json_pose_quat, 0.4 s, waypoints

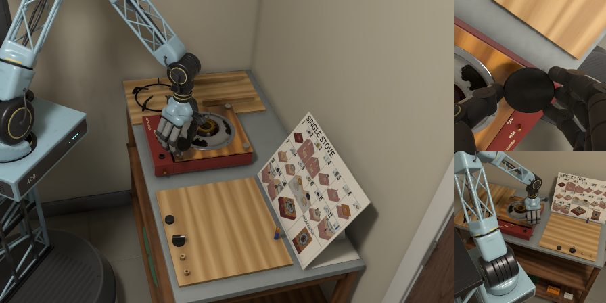R 453 337 144, -1 -4 -100, -39 -92 4, 69, tips 0 -48 176, 30 33 179, 0 44 178, -30 31 178. Base. Camera 999 -851 1247, -23 72 -65, 93 37 8
{"arm": {"position": [0.453, 0.337, 0.144], "rotation": [0.021, 0.980, -0.197, -0.003], "gripper": 0.069, "thumb": [0.000, -0.048, 0.176], "index": [0.030, 0.033, 0.179], "middle": [0.000, 0.044, 0.178], "ring": [-0.030, 0.031, 0.178]}, "base": [0.000, 0.000, 0.000]}

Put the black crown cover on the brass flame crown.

{"arm": {"position": [0.467, 0.459, 0.143], "rotation": [0.018, 0.987, -0.161, -0.007], "gripper": 0.054, "thumb": [0.000, -0.038, 0.175], "index": [0.030, 0.026, 0.177], "middle": [0.000, 0.040, 0.178], "ring": [-0.030, 0.027, 0.177]}}
